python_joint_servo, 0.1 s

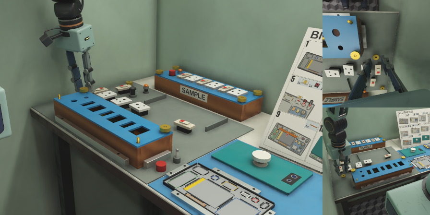R joints -37 39 -4 115 -2 17 20, 443 256 855, 17 5 -98, -26 96 0, 33. Torso joints 392. Base. Camera -69 -619 1200, 64 67 -38, 73 -68 2
arm.servo_j([-0.649, 0.672, -0.075, 2.001, -0.027, 0.305, 0.352])
arm.gripper.move(0.033)
torso.move(0.392)
base.move(0.000, 0.000, 0.000)

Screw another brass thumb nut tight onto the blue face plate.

arm.servo_j([-0.648, 0.690, -0.074, 1.997, -0.026, 0.292, 0.352])
